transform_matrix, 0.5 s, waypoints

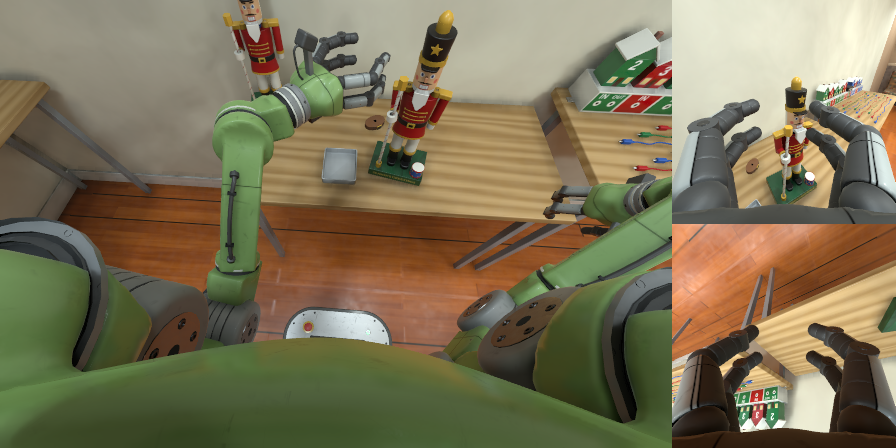R 373 -473 214, 35 -17 -92, 43 90 0, 54, tips 18 -35 147, 18 35 147, -18 35 147, -18 -35 147. L 535 -12 411, 74 -67 1, -67 -74 -2, 55, tips 18 35 146, 18 -35 147, -18 -35 147, -18 36 146. Base. Camera 92 4 681, 43 3 -90, 8 -100 0
right matrix: -0.830 0.434 0.351 0.373 0.400 0.901 -0.168 -0.473 -0.390 0.001 -0.921 0.214; gripper: 0.054; thumb: 0.018 -0.035 0.147; index: 0.018 0.035 0.147; middle: -0.018 0.035 0.147; ring: -0.018 -0.035 0.147
left matrix: -0.018 -0.671 0.741 0.535 -0.007 -0.741 -0.671 -0.012 1.000 -0.017 0.009 0.411; gripper: 0.055; thumb: 0.018 0.035 0.146; index: 0.018 -0.035 0.147; middle: -0.018 -0.035 0.147; ring: -0.018 0.036 0.146
base: 0.000 0.000 0.000

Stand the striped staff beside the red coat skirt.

right matrix: -0.830 0.434 0.350 0.373 0.400 0.901 -0.168 -0.473 -0.388 0.000 -0.921 0.214; gripper: 0.055; thumb: 0.018 -0.036 0.147
left matrix: -0.020 -0.672 0.740 0.534 -0.007 -0.740 -0.672 -0.010 1.000 -0.018 0.010 0.416; thumb: 0.018 0.036 0.146; index: 0.018 -0.036 0.147
